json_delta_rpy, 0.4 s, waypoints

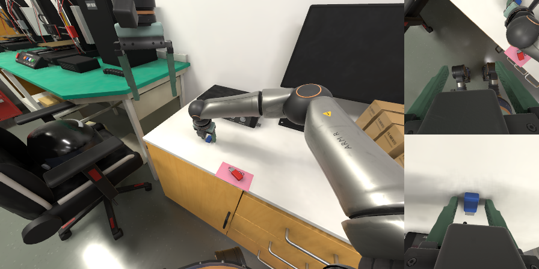R 587 -171 15, 32 -27 -91, 62 78 -2, 46. L 474 10 313, 0 0 -100, 0 -100 0, 80. Camera 122 -21 468, 73 -18 -66, -25 -97 0

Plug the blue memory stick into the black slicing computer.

{"right": {"position": {"x": -0.1, "y": 0.0, "z": 0.0}, "grip": 0.03}}
